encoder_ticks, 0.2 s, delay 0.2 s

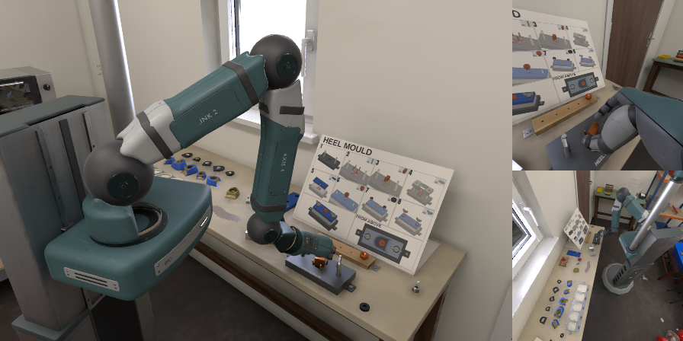R joints -44 55 135 -61 52, 358 338 65, -5 61 -79, 100 9 1, 21, tips 15 22 124, 15 72 125, 6 43 74. Torso joints 730. Base. Camera 479 -449 682, -31 85 -43, 94 34 -2
1547,2676,3584,1352,2634,21,15,22,124,15,72,125,6,43,74,730,0,0,2048

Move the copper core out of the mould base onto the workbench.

1553,2743,3562,1255,2714,21,15,22,124,15,72,125,6,43,75,730,0,0,2048
